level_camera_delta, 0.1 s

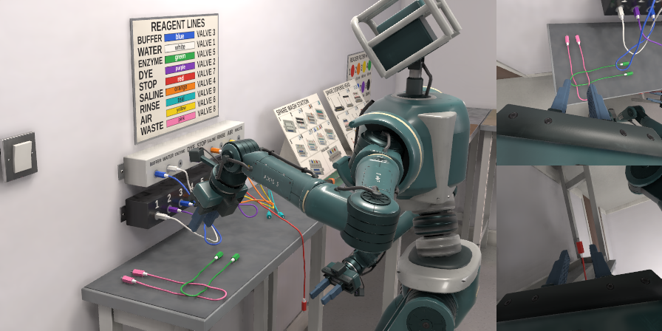R 215 863 1702, -72 38 -58, 63 0 -78, 36. L -94 477 1277, -40 81 42, 72 -1 70, 30. Base. Camera 1516, 0 26 96, 100 -1 0

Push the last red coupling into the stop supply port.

R497500498500500500500 L500500500 B500500500
